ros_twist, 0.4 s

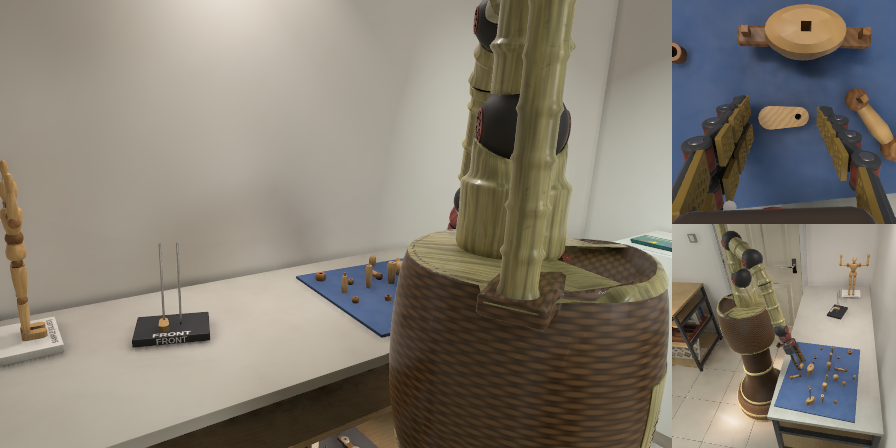R 291 -416 865, 30 -18 -94, -51 -86 0, 59. Base. Camera -144 776 1341, 52 -82 -24, -84 -54 3

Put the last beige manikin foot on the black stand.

twist: {linear: {x: 0.002, y: -0.002, z: -0.014}, angular: {x: -0.01, y: 0.00, z: 0.00}}
gripper: {position: 0.019}
cmd_vel: {linear: {x: 0.000, y: 0.000}, angular: {z: 0.000}}
